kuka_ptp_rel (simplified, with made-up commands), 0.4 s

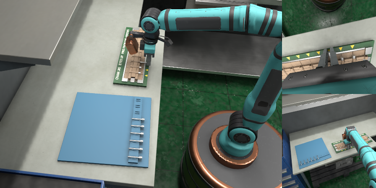R joints 22 -6 111 0 75 -14, 549 -195 30, -1 0 -100, 13 99 0, 9. Camera 684 813 896, -7 -68 -73, -100 6 5

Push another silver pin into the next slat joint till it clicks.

PTP_REL {A1 -0.42, A2 1.81, A3 -1.83, A4 0.00, A5 0.03, A6 0.43}
GRIP(0.4)
